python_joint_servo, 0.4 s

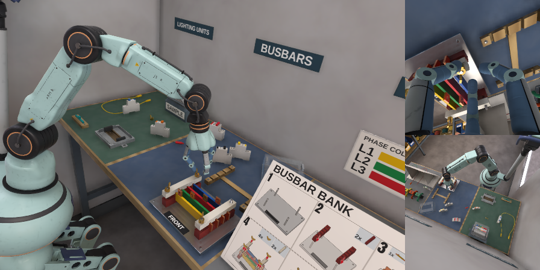R joints 48 20 88 9 56 2, 366 -402 97, 9 -12 -99, 60 -79 15, 30, tips 0 -28 148, 18 10 147, -18 11 146. Torso joints 152. Base. Camera -172 -923 654, 61 61 -50, 74 -66 9
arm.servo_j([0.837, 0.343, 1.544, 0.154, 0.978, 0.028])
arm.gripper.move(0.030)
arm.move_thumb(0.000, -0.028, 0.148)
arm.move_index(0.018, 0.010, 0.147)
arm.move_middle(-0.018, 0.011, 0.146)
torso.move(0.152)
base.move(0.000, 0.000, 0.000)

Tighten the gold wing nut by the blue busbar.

arm.servo_j([0.824, 0.370, 1.505, 0.091, 0.996, 0.382])
arm.gripper.move(0.015)
arm.move_thumb(0.000, -0.014, 0.144)
arm.move_index(0.018, 0.010, 0.146)
arm.move_middle(-0.017, 0.010, 0.146)
